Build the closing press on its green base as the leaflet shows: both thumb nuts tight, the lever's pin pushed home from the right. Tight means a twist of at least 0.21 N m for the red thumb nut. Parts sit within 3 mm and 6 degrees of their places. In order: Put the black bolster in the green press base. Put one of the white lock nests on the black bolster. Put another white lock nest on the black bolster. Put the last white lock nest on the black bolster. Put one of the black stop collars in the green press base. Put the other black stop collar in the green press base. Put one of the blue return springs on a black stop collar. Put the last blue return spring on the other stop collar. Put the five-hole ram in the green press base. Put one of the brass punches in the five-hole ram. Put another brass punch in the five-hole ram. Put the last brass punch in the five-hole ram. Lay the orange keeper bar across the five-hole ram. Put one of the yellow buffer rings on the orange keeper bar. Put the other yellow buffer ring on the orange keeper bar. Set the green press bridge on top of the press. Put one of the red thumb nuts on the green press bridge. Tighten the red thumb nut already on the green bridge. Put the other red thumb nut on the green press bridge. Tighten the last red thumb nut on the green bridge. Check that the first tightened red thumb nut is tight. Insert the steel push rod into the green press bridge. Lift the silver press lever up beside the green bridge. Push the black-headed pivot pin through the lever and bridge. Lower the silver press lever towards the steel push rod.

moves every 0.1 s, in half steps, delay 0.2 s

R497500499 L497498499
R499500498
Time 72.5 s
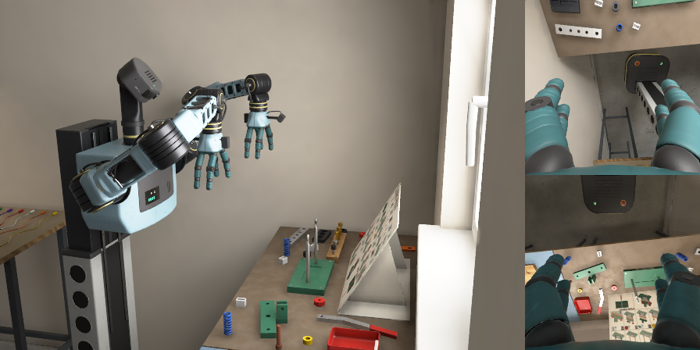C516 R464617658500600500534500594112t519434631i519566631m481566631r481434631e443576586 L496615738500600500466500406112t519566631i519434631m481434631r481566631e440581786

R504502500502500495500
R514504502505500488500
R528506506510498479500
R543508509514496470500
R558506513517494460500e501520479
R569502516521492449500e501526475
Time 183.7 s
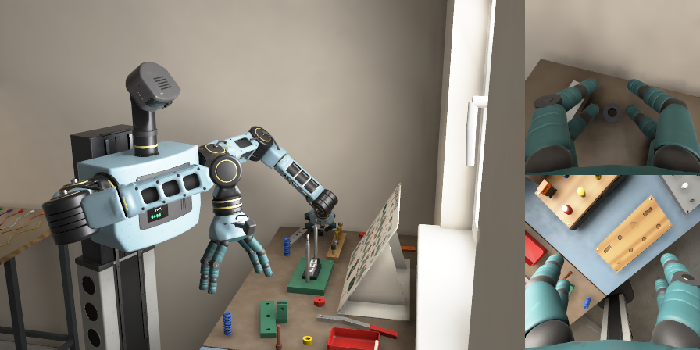C516 R485633530509598485417500444112t519434631i519566631m481566631r481434631e407597523 L549695773499564577600500501035t518525631i519474631m481474631r481525631e492611744

hold
hold
Lt500495500i500505500m500505500r500495500
Lr500491500
Lt500495500r500496500
L497498499t500495500i500505500m500505500r500496500
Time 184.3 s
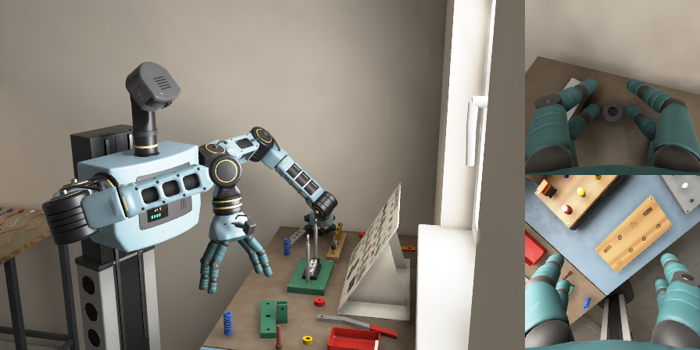C516 R485633530509598485417500444112t519434631i519566631m481566631r481434631e407597523 L549696773499564577600500501029t518522631i519477631m481477631r481522631e493611744

Lt500495500i500505500m500505500r500496500
Li500505500m500505500
Lt500498499i500504499m500505499r500496499
Lt500494497i500510496m500512495r500488496
L497494499t500491496i500515494m500518493r500483493
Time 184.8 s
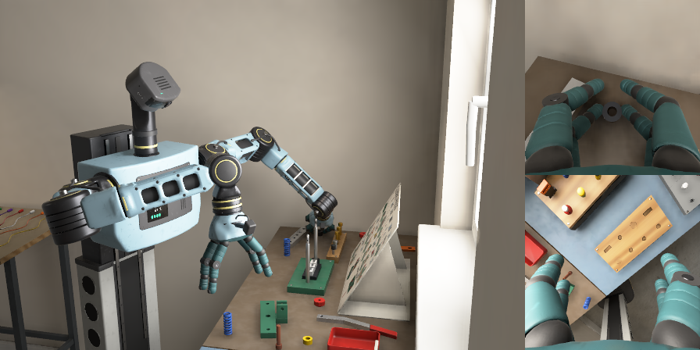C516 R485633530509598485417500444112t519434631i519566631m481566631r481434631e407597523 L549696773499564577600500501017t518516631i519483631m481481632r481519631e493611744

L497474495t500493497i500512495m500516494r500484494
L494448485500502500500i500507497m500515494
L489424456500506500500t500501500i500500499m500514495r500486495
L481410424500510500500t500507504i500489505m500502501r500498501e456486520
L475404398500514500500m500503501r500497501
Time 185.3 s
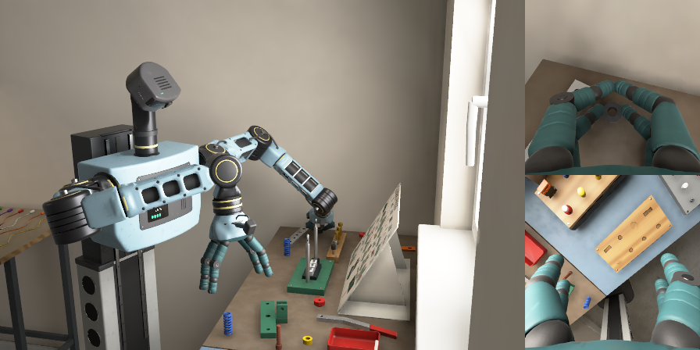C516 R485633530509598485417500444112t519434631i519566631m481566631r481434631e407597523 L549692772499564576600500501000t518509627i519495626m481482631r481518631e491610745

L471402382502514499500
L470402376502516499500m500505499r500495499
L469400374503516501500
L469400374501516502500m500506498r500494498
L470400376501516502500e525484487
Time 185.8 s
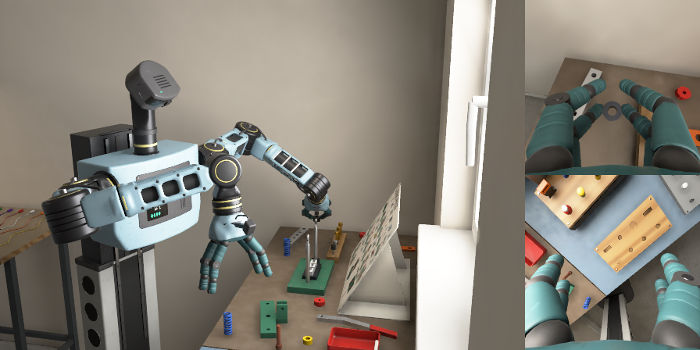C516 R485633530509598485417500444112t519434631i519566631m481566631r481434631e407597523 L545673750508565576600499490015t518516631i519485631m481481632r481519632e483607748

L470408381501514502500m500507498r500493498e536472483
L471418387501514502500e549452473
L471430387501514502500m500508497r500492497e559432461
L468444381501514502500e569422446
L464460374500516500500m500509497r500491497e577422431
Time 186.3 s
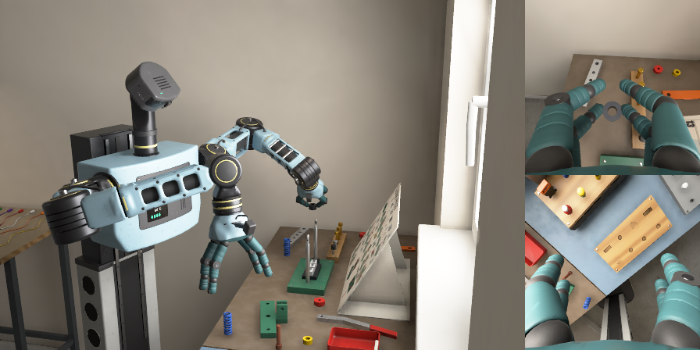C516 R485633530509598485417500444112t519434631i519566631m481566631r481434631e407597523 L539653724517564575598500478015t518516631i519484631m481481632r481519632e488599745

L459476368500516500500m500509497r500491497e586434417
L457490365499518503500e589438402
L454504359499518503500m500510496r500490496e586414366
L452512351497520504500e574396329
L448520342496522502500m500511496r500489496e563408308
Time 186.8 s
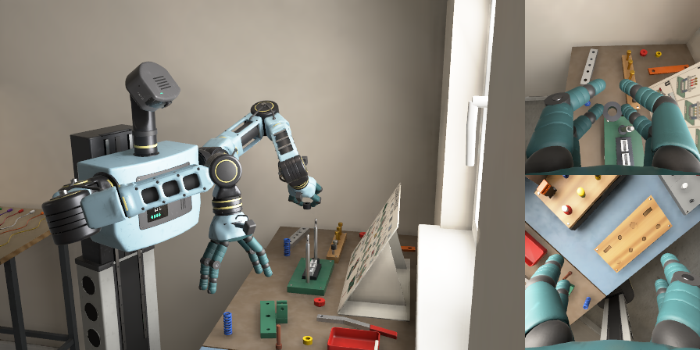C516 R485633530509598485417500444112t519434631i519566631m481566631r481434631e407597523 L533647701525563574595499469015t518516631i519484631m481482632r481518632e501587733

L443522338496522502500m500511496e556448311
L447522345496522505500e544480329
L454520359496520505500m500512496r500488496e539512358
L478516392496514505500e530524401
L503512427m500513496e520524442
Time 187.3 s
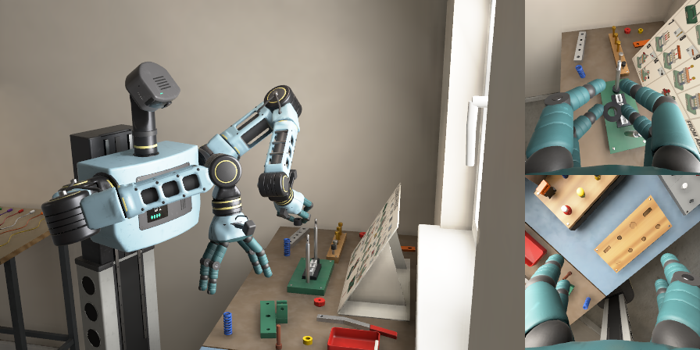C516 R485634530509598485417500444112t519434631i519566631m481566631r481434631e407597523 L524650670535562570589500455015t518516631i519484631m481482631r481518631e514571697

L516506460496504502500r500487496e511516474
Lm500514495
Lr500486495
hold
Lm500515495
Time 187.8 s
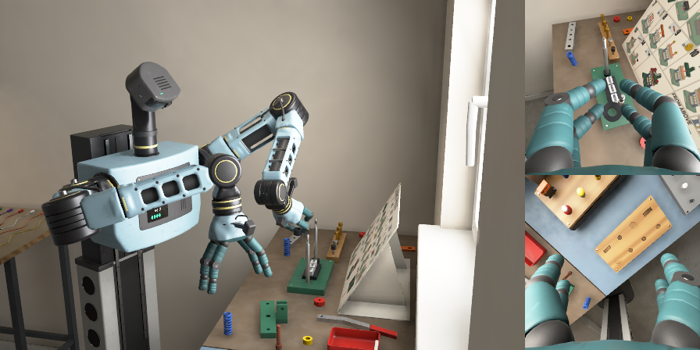C516 R485633530510598485417500444112t519434631i519566631m481566631r481434631e407597523 L525651658538564567587500451015t518516631i519484631m481482631r481518632e518574684

Lr500485495
hold
Lr500484495
L499500503m500516494r500484494
hold
L499500503m500517494r500483494
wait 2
L514502513496500502500m500518493r500482493
L529502521492500502500
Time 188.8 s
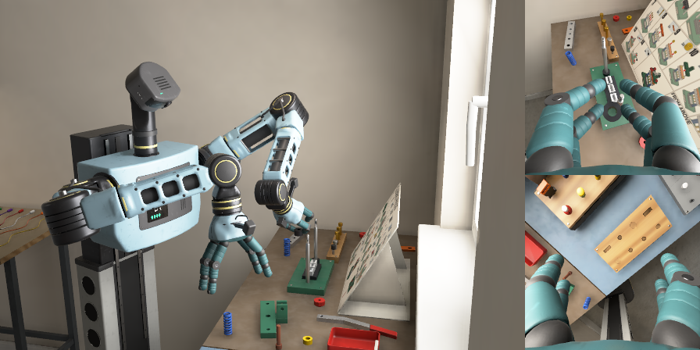C516 R485633530509598485417500444112t519434631i519566631m481566631r481434631e407597523 L525652658538564567587500451015t518516631i519484631m481482632r481518632e518575684

L537504528490500503500
L536502526492500502500m500519493
L526502520r500481493
L515500512
L505504506498500501500m500520492r500481492
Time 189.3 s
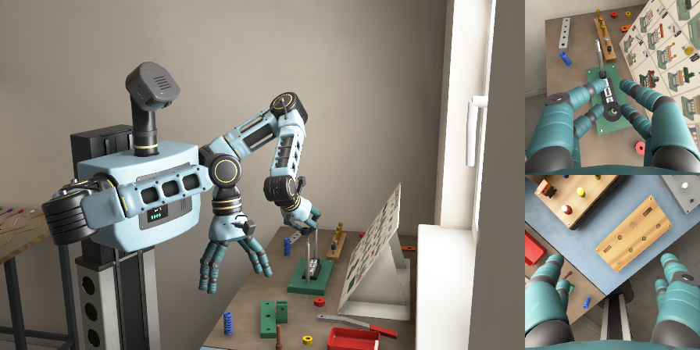C516 R485633530510598485417500444112t519434631i519566631m481566631r481434631e407597523 L531652662537568564587499451015t518516631i519484631m481482632r481518632e518576691

L502510504r500480492
L501520502
L498530501
L498536501m500521492
L496536502m500521491r500479491
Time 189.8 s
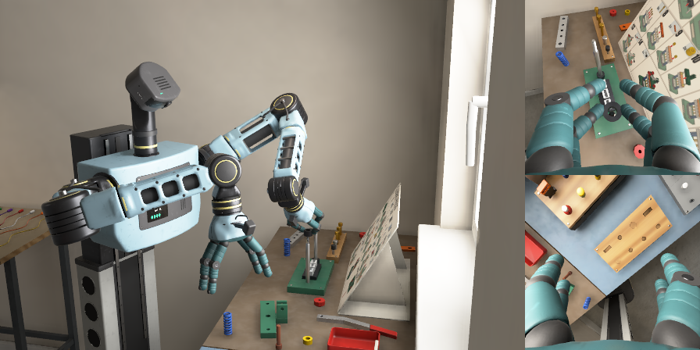C516 R485633530510598485417500444112t519434631i519566631m481566631r481434631e407597523 L533655663536568563587499451015t518516631i519484631m481482632r481518632e518577693

L498524501
Lm500522491
L498504501r500478491
hold
Lr500478490
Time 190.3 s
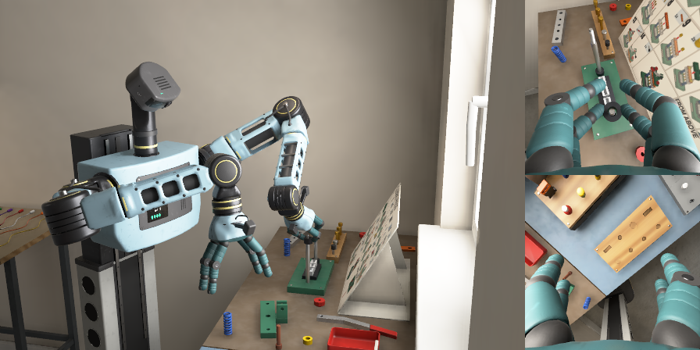C516 R485633530509598485417500444112t519434631i519566631m481566631r481434631e407597523 L533660663536568563587499451015t518516631i519484631m481482631r481518632e520579691

Lr500477490
Lm500523490
L496500500501500497500
L495502498
L495506498m500524490r500476490
L497508499r500476489
L498510501m500524489
hold
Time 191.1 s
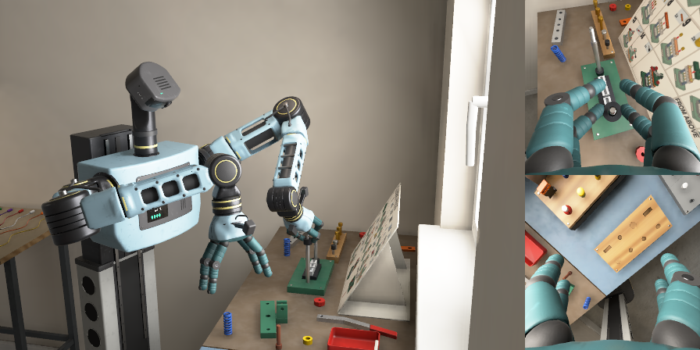C516 R485633530509598485417500444112t519434631i519566631m481566631r481434631e407597523 L532661663537568564587499451015t518516631i519484631m481482631r481518632e520579689

Lm500525489r500475489
hold
Lr500475488
Lr500474488
Lm500526488
L498504501
L498524501
L498546501502500499500e516528474
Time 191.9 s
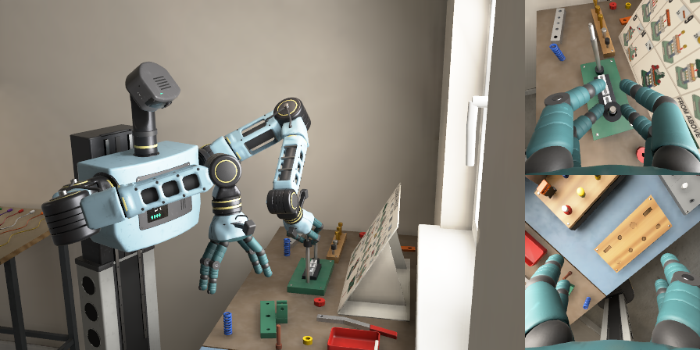C516 R485633530509598485417500444112t519434631i519566631m481566631r481434631e407597523 L532662663537568564587499451015t518516631i519484631m481482632r481518631e520579689

L498568501504500498500m500527488r500473487e521540462
L498580501m500527487
L498586501504502498500
L496584500e518558457
L496568502501502497500m500528487r500472487e515554468
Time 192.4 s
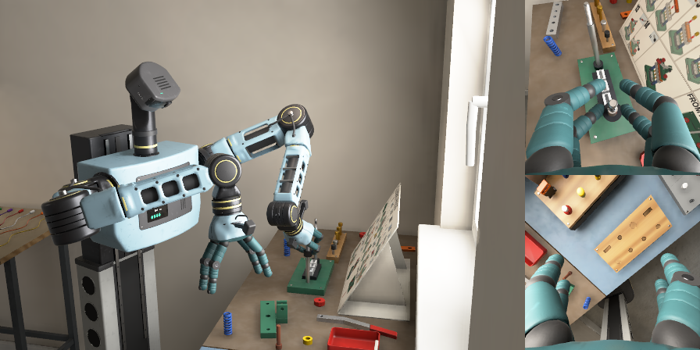C516 R485633530510598485417500444112t519434631i519566631m481566631r481434631e407597523 L532672663537566565587499451015t518516631i519484631m481482631r481518631e523585683

hold
L499518503r500472486
Lm500528486
Lr500471486
Lm500529486
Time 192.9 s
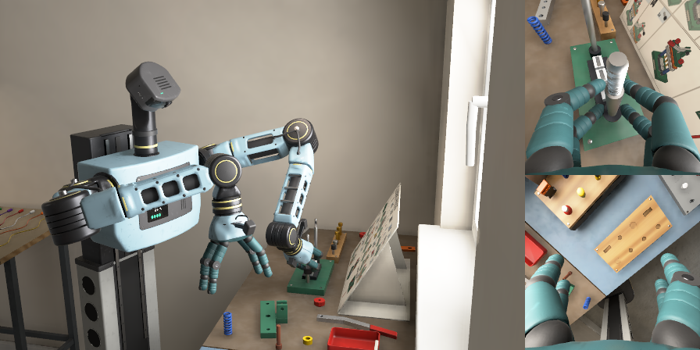C516 R485633530510598485417500444112t519434631i519566631m481566631r481434631e407597523 L532684663539565566587499450015t518516631i519484631m481482631r481518631e526593677

hold
Lr500471485
Lm500529485
R498500501 L498500501r500470485
R498502501 L498502501m500530485
R498504501 L498504501
R498506501e503506501 L498504501e500508500
R499506503e503510501 L498506501
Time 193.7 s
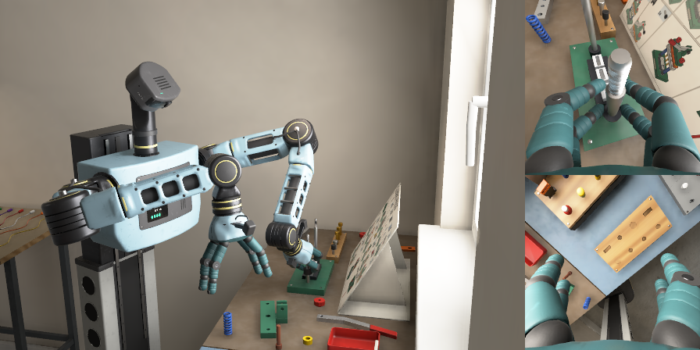C516 R485634530510598485417500444112t519434631i519566631m481566631r481434631e407597523 L532684663539565565587498450015t518516631i519484631m481483631r481517631e526593677

R499508503 L498508501m500531484r500469484
R499508503e503512501 L498508501e500512500
R498510501e503512501 L498510501
R496510502e503514501 L498512501
R496510502 L499512503
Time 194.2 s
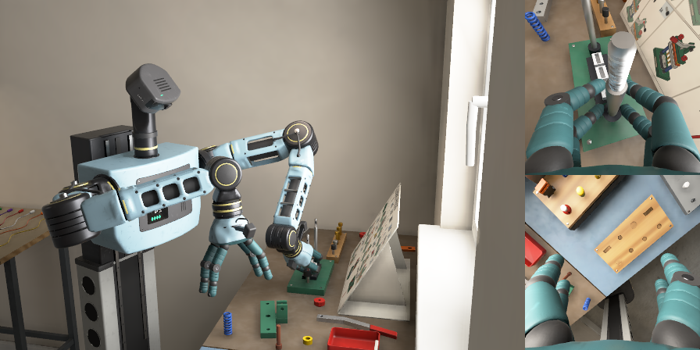C516 R485636530510598485417500444112t519434631i519566631m481566631r481434631e407599523 L532686663539565565587498450015t518516631i519484631m481483631r481517631e526595678

R498512501e503514501 L499512503m500532483r500468483e499514498
R498512501e503514501 L498512501e500514500
R498512501e503514501 L498512501
R498510501e503512501 L498510501
R498510501e503512501 L498510501
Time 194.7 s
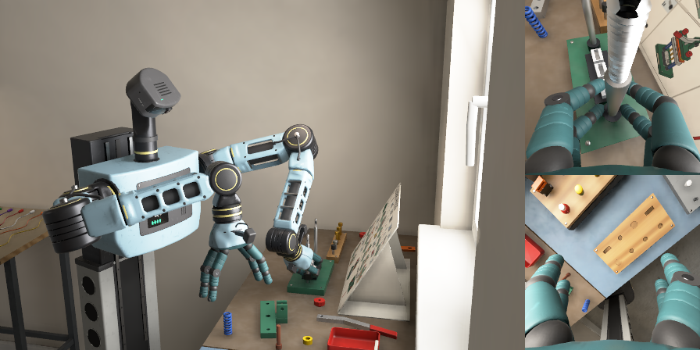C516 R485638530509598486417500444112t519434631i519566631m481566631r481434631e407601523 L532688663539565565587498450015t518516631i519484631m481483631r481517631e526597678

R498510501e503510501 L498510501r500467483
R498508501e503510501 L498508501m500533482r500467482
R498508501e504512500 L498508501
Re504510500
R496504502 L498504501
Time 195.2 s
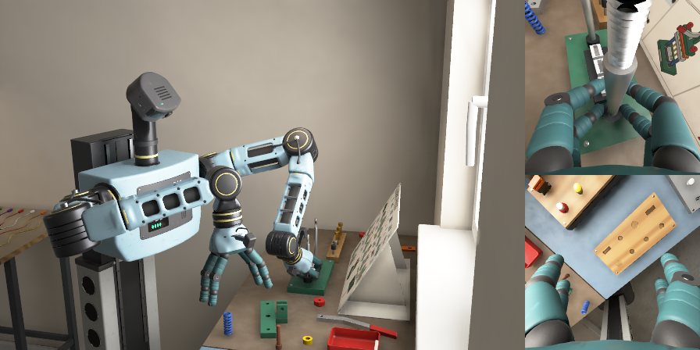C516 R485640530509598485417500444112t519434631i519566631m481566631r481434631e407604523 L532691663539565565587498450015t518516631i519484631m481483631r481517631e526600678

hold
Lr500466482
R499500503 Lm500534481r500466481
hold
hold
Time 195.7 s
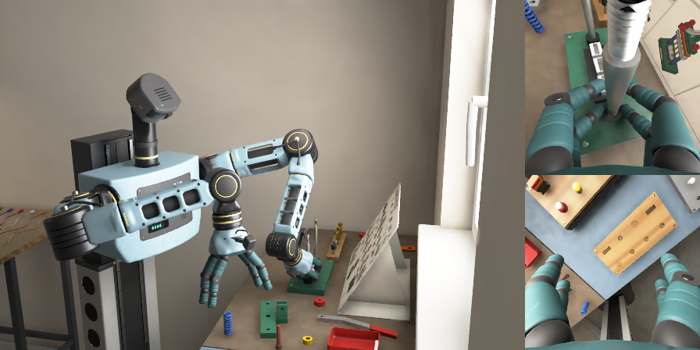C516 R485641530510598485417500444112t519434631i519566631m481566631r481434631e407605523 L532691663539565565587498450015t518516631i519484631m481483631r481517631e526600678

hold
R498500501 Lt500508500i500492500m500527484r500473484
Lm500526484r500474485
Lm500525485r500475485
Lm500524486r500476486
L498500501m500523487r500477487
Lm500521488r500478488
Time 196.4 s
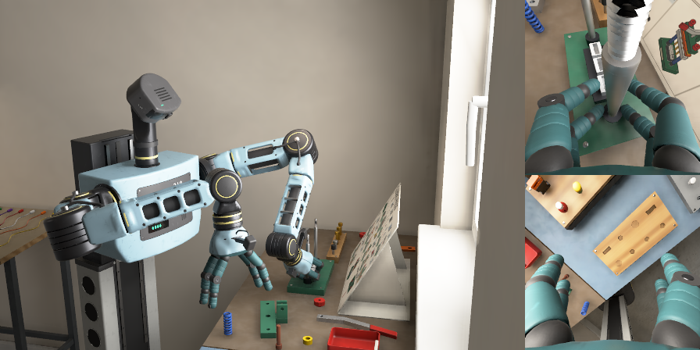C516 R485641530509598485417500444112t519434631i519566631m481566631r481434631e407605523 L532692663539565565587499450030t518523631i519477631m481483630r481518630e526601678

L495492496m500520489r500479489
L488476481m500519491r500480490e498498496
L478460466m500518492r500481491e498496496
L469444453e498500492
L466432448498500501500m500516493r500483492e497490495
L470418455494504505500m500500501r500499500e493478508
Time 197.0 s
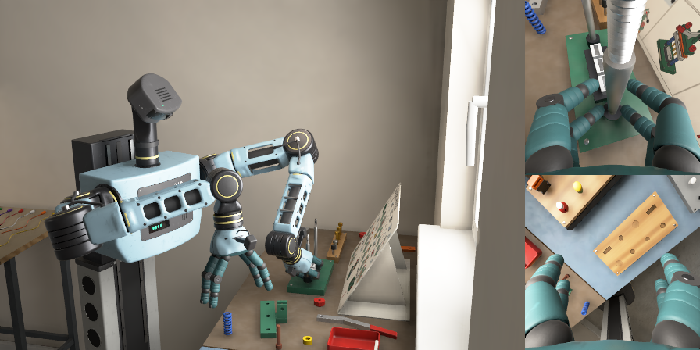C516 R486641531509598485417500444112t519434631i519566631m481566631r481434631e407605523 L531689661539565565587498450031t518524631i519476631m481483629r481518629e526600678

L479402468487508509500m500486506r500514506e483448533
L491376487477516516500m500484507r500516507e469424579
L506364512469522523500m500485505r500515506e456422637
L530370545462528531500r500509503e443460698
L555394575458532535500r500505501
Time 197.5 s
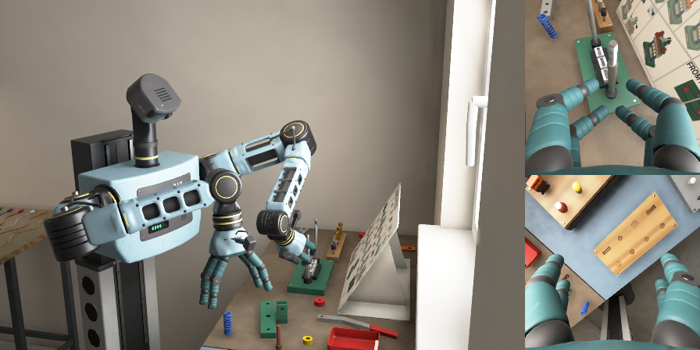C516 R485641530509599486417500444112t519434631i519566631m481566631r481434631e407605523 L526669652538573557584499445031t518524631i519476631m481482630r481517630e522589689

L576430600457534538500
L585462612460534536500
L584482610466532535500
L574494599472528533500
L558498578480520526500
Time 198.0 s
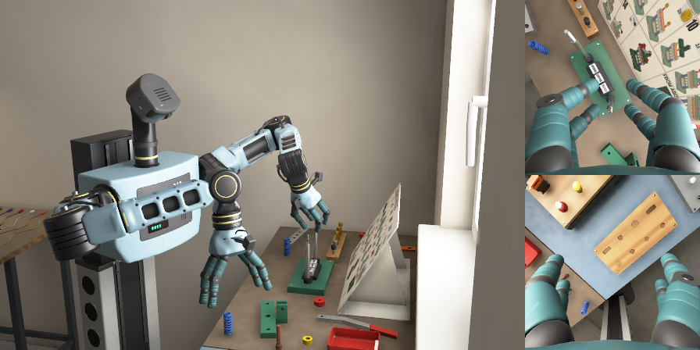C516 R485641530510598486417500444112t519434631i519566631m481566631r481434631e407605523 L537653666528592528572500431031t518524631i519476631m481477631r481524631e511601726

L540500556487514518500
L522498534
hold
L501498506
hold
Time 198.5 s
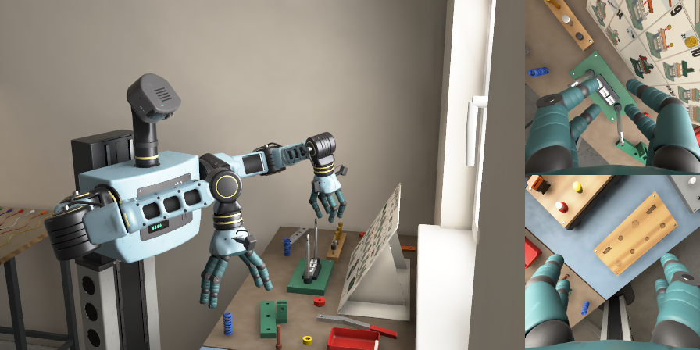C516 R485641530509598485417500444112t519434631i519566631m481566631r481434631e407605523 L549652681513599511561500421031t518524631i519476631m481476631r481524631e504624736

hold
R497496499 L498496501e499488503
R498484501e501484502 L498484501e498478501
R498466501e501466502 L496466500e500464500
R498448501e503452501 L496448500e502450499
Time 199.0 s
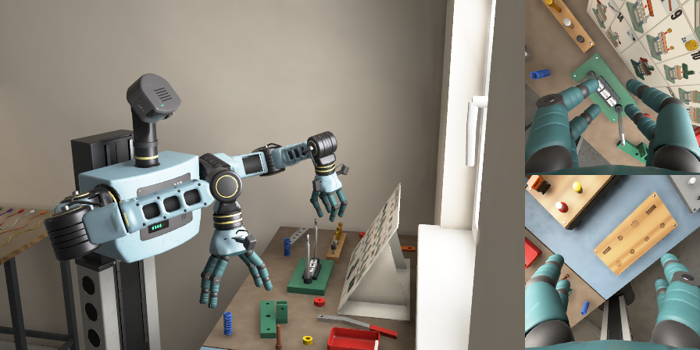C516 R485640530509598485417500444112t519434631i519566631m481566631r481434631e407604523 L549651682513599511561500421031t518524631i519476631m481476631r481524631e504623736

R496438500e503444501 L496436500e502440499
R496436500e503440501 L497434499e502436499
R497442499e500442500 L497440499e500438500
R497456499e500450500 L498456501e498448501
hold
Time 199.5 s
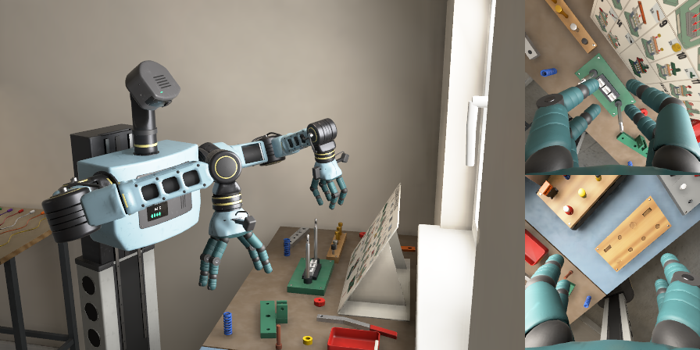C516 R485630530509598485417500444112t519434631i519566631m481566631r481434631e407596523 L549641681513598511561500421031t518524631i519476631m481476631r481524631e504615736

hold
hold
hold
L484508517501480497500
L468522534503460496500e476534515
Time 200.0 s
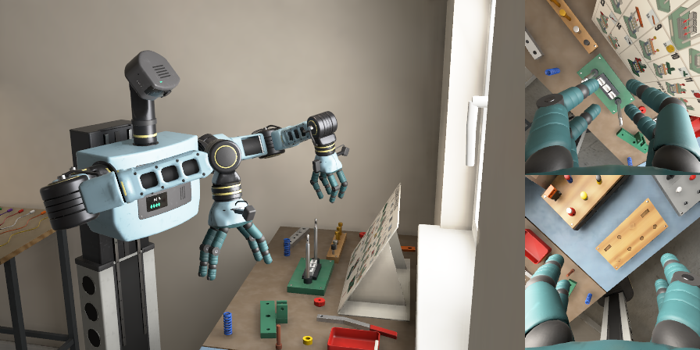C516 R485626530509598485417500444112t519434631i519566631m481566631r481434631e407590523 L549637682513599511561500421031t518524631i519476631m481476631r481524631e503609736

L452536556504436495500e457532527
L441544573507420496500e441516537
L434554586509404495500e427508542
L427564594512394496500e416506543
L423576599514388497500e408512541
